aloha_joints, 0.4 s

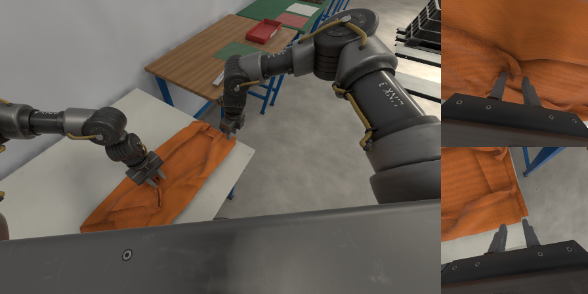R joints 96 9 -116 91 -65 6 -55, 522 -90 73, 0 -1 -100, 74 -68 0, 33. L joints 85 40 -112 126 -64 -9 39, 354 221 30, -14 -15 -98, 73 -68 0, 33. Torso joints 741. Base. Head -5 58. Camera 119 -6 622, 53 -5 -85, -9 -100 0
[1.480, 0.707, -1.951, 2.205, -1.111, -0.150, 0.681, 0.30, 1.683, 0.150, -2.031, 1.595, -1.132, 0.102, -0.955, 0.30, 0.741, 0.000, 0.000, 0.000, -0.088, 1.013]

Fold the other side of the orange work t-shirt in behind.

[1.524, 0.711, -1.932, 2.233, -1.136, -0.108, 0.714, 0.30, 1.683, 0.150, -2.031, 1.596, -1.132, 0.102, -0.955, 0.30, 0.741, 0.000, 0.000, 0.000, -0.088, 1.013]
